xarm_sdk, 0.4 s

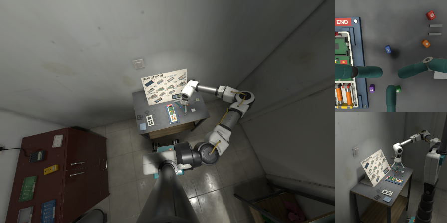R 456 -212 57, 0 0 -100, -42 -91 0, 24, tips 0 -21 167, 15 9 167, -15 9 167. Base. Camera 48 -15 1072, 36 -5 -93, -14 -99 0
arm.set_servo_cartesian([455.7, -212.4, 57.1, -179.8, -0.1, -24.6])
arm.set_gripper_position(119)
arm.move_thumb(0.0, -20.7, 167.3)
arm.move_index(15.2, 8.7, 166.9)
arm.move_middle(-15.3, 8.8, 167.1)
base.move(0.0, 0.0, 0.0)

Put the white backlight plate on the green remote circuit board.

arm.set_servo_cartesian([434.2, -309.6, 54.7, -180.2, -0.2, -0.5])
arm.set_gripper_position(210)
arm.move_thumb(0.0, -28.4, 167.7)
arm.move_index(24.3, 14.2, 167.2)
arm.move_middle(-24.4, 14.3, 167.4)
base.move(-0.1, 0.1, 0.0)
